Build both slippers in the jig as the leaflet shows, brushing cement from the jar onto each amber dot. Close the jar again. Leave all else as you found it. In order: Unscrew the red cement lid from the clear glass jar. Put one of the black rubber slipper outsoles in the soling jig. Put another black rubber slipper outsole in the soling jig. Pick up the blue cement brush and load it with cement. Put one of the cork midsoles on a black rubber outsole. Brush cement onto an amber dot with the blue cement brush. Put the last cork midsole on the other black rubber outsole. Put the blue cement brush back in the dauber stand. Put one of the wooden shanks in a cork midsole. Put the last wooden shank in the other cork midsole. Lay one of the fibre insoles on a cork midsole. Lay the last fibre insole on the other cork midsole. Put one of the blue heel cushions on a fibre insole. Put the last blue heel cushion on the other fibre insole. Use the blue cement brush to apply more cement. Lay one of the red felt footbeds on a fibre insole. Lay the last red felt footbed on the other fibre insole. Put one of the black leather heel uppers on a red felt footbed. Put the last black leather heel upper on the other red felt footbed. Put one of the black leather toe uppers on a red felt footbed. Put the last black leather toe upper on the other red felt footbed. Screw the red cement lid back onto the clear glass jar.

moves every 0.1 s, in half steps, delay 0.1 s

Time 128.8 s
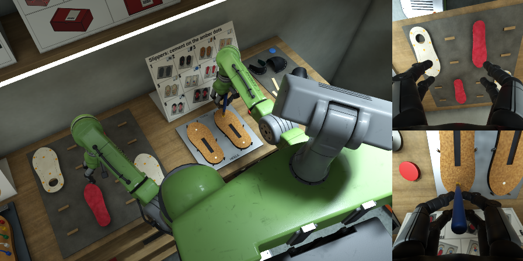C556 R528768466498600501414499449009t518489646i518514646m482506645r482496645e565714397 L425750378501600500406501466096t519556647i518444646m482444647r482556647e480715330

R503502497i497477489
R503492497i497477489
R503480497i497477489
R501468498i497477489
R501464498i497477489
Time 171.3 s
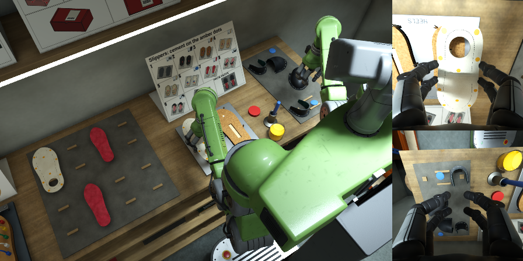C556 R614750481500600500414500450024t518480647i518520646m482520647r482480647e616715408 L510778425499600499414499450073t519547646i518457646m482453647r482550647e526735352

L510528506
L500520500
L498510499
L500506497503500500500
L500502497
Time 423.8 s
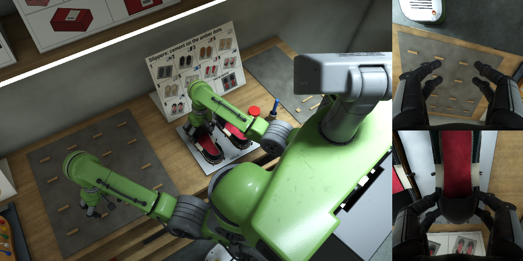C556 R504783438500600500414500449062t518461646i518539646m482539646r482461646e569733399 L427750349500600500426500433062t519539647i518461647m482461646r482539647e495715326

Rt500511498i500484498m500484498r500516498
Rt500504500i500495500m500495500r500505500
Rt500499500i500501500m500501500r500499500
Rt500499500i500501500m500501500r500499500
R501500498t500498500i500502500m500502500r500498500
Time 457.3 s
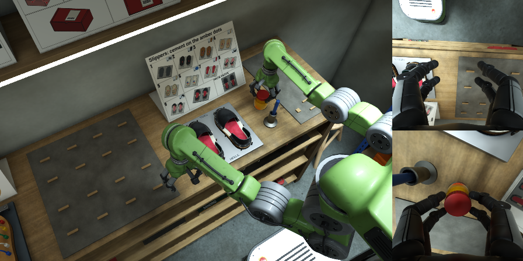C556 R573776481500600500420500560055t519464646i518535646m482536646r482465646e622718421 L488750371500600501415500447073t519545647i518455647m482455647r482544647e551716335

Ri500504500
Rt500501500
R501498498
R501492498
R501484498
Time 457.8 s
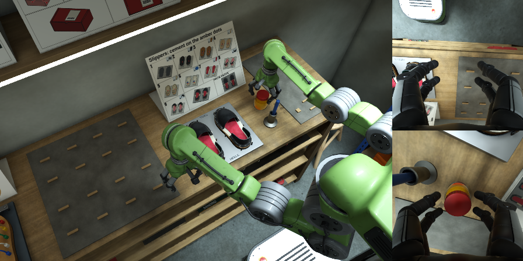C556 R573775481500600500420500560062t518461647i518539646m482539646r482461646e621718421 L488750371500600501415500447073t519545647i518455647m482455647r482544647e551716335

R503472500
R504462498
R517456499
R535454499
R552450492
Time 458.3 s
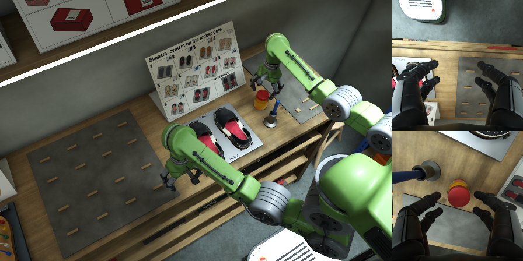C556 R576766481500600500420500560062t518461647i518539646m482539646r482461646e623715420 L488750371500600501415500447073t519545647i518455647m482455647r482544647e551716335

R562450480
R550452461
R526456446
R504468443
R494478452
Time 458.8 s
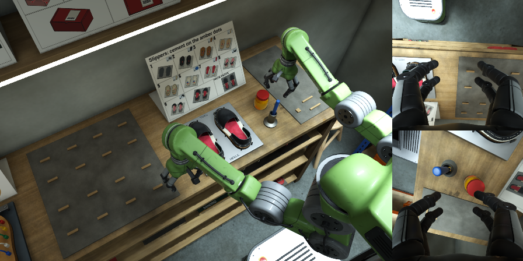C556 R585755471499600501420499560062t518461647i518539646m482539646r482461646e631714411 L489750371500600501415500447073t519545647i518455647m482455647r482544647e551716335

R494488471
hold
hold
hold
hold
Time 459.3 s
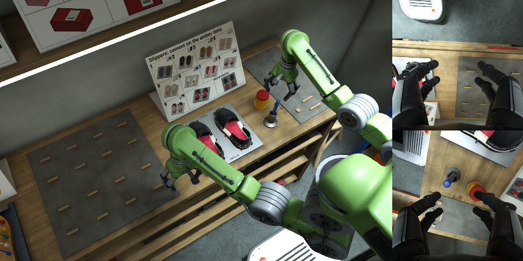C556 R584753467500600500420500560062t518461647i518539646m482539646r482461646e631713410 L488750371500600501415500447073t519545647i518455647m482455647r482544647e551716335

R503498497
hold
hold
R503498497
hold
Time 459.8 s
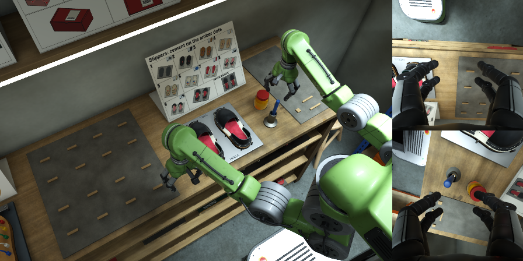C556 R584753467500600500420500560062t518461647i518539646m482539646r482461646e631713409 L488750371500600501415500447073t519545647i518455647m482455647r482544647e551716335

hold
R509490502
R519478506
R538468514
R556466524
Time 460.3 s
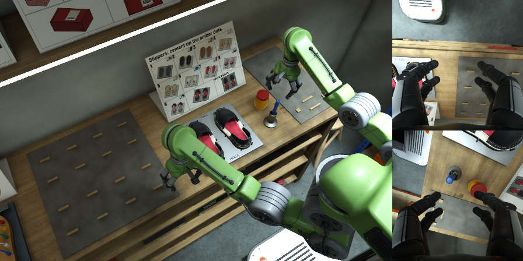C556 R588749469500600500420500560062t518461647i518539646m482539646r482461646e632710410 L488750371500600501415500447073t519545647i518455647m482455647r482544647e551716335

R567472529
R572480530
R567488529
R562492527
R548496520
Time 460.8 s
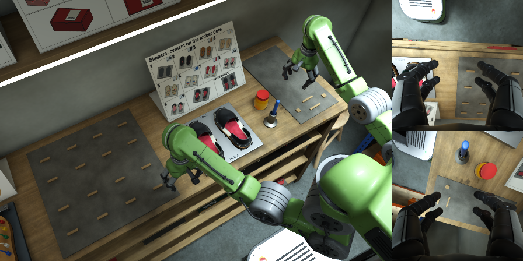C556 R605745477500600500420500560062t518461647i518539646m482539646r482461646e640707412 L488750371500600501415500447073t519545647i518455647m482455647r482544647e551716335

R535496514
R519498506
R507498501
hold
hold
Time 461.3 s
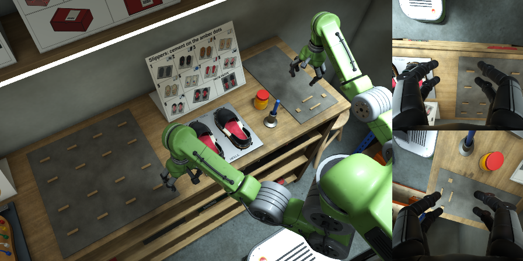C556 R609744479500600500420500560062t518461647i518539646m482539646r482461646e641707413 L488750371499600501415500447073t519545647i518455647m482455647r482544647e551716335

hold
hold
hold
hold
hold
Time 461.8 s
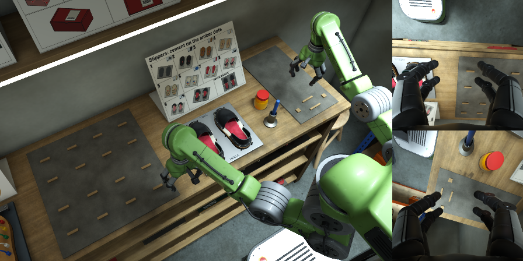C556 R609744479500600500420500560062t518461647i518539646m482539646r482461646e641707413 L488750371499600501415500447073t519545647i518455647m482455647r482544647e551716335

hold
hold
hold
hold
hold
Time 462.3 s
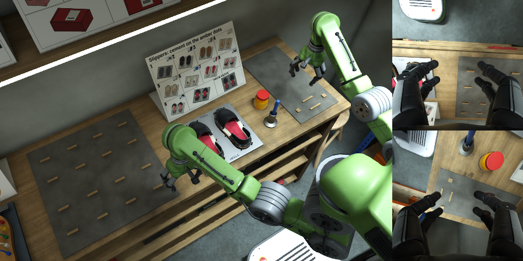C556 R609744479500600500420500560062t518461647i518539646m482539646r482461646e641707413 L488750371499600501415500447073t519545647i518455647m482455647r482544647e551716335

hold
hold
hold
hold
hold
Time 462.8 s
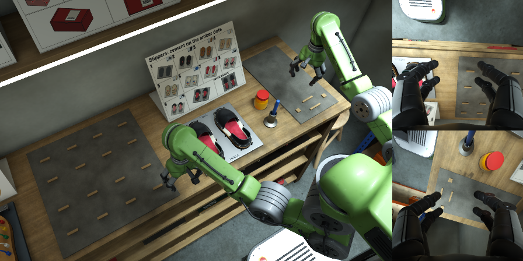C556 R609744479500600500420500560062t518461647i518539646m482539646r482461646e641707413 L488750371499600501415500447073t519545647i518455647m482455647r482544647e551716335

hold
hold
hold
hold
hold
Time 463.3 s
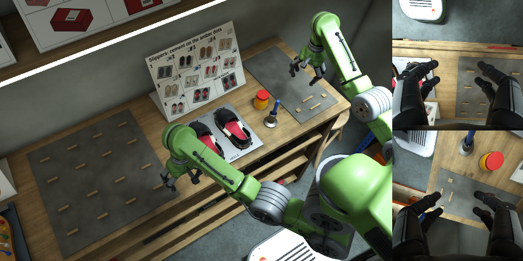C556 R609744479500600500420500560062t518461647i518539646m482539646r482461646e641707413 L488750371499600501415500447073t519545647i518455647m482455647r482544647e551716335

done
